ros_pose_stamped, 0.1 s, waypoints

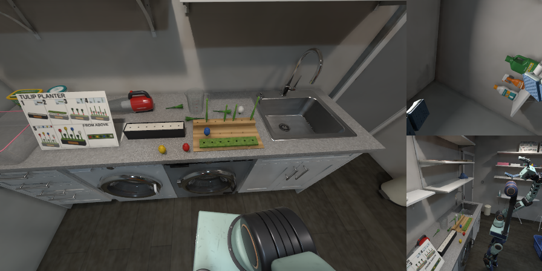R -6 294 911, 81 52 28, 52 -40 -76, 138. Base. Camera -4 142 652, 64 6 -77, 9 -100 0
pose: {position: {x: -0.0064, y: 0.2942, z: 0.9111}, orientation: {x: -0.591, y: 0.100, z: -0.592, w: 0.539}}
gripper: {position: 0.1380}
base: {forward: 0.0000, left: 0.0000, turn_left: 0.000}

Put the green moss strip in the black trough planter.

pose: {position: {x: 0.0092, y: 0.2820, z: 0.9110}, orientation: {x: -0.597, y: 0.124, z: -0.574, w: 0.546}}
